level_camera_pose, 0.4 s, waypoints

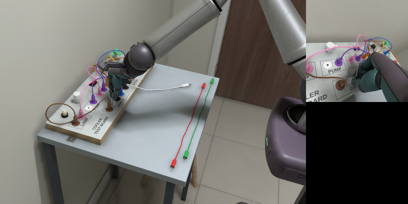R -89 650 868, -13 99 -6, -44 -1 90, 0, tips 14 38 124, 16 53 126, 6 45 63, -10 42 56, -22 41 51. Base. Camera 1534, 4 61 79, 100 -7 0
R478663467487599494456499590000t500500500i500500500m500500500r500500500l500500500 B500500500

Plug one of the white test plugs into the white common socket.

R478663467487599494456500590000t502514495i502487495m500500501l501499501 B499500500
